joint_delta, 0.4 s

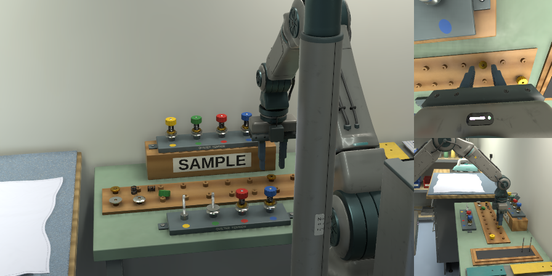R joints 2 39 0 93 1 49 2, 615 -21 55, 0 1 -100, -8 -100 -1, 38. Torso joints 508. Base. Camera -845 465 791, 90 -20 -40, -22 -97 -2

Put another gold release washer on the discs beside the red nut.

R499508500505500487501500 B500500500
